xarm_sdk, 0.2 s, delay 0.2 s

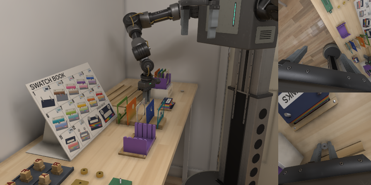R 391 -259 15, -1 0 -100, 87 50 -1, 21. L 551 350 440, 0 0 -100, 0 -100 0, 110. Base. Camera 1027 947 494, -42 -86 -30, -90 44 0
right.set_servo_cartesian([391.2, -259.1, 14.5, -179.5, -0.1, 119.7])
right.set_gripper_position(165)
left.set_servo_cartesian([550.9, 349.6, 439.5, 180.0, 0.1, 0.0])
left.set_gripper_position(850)
base.move(0.0, 0.0, 0.0)

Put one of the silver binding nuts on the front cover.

right.set_servo_cartesian([383.7, -238.3, 56.0, -179.8, 0.0, 130.0])
right.set_gripper_position(128)
left.set_servo_cartesian([550.8, 349.6, 439.6, 179.9, 0.1, 0.0])
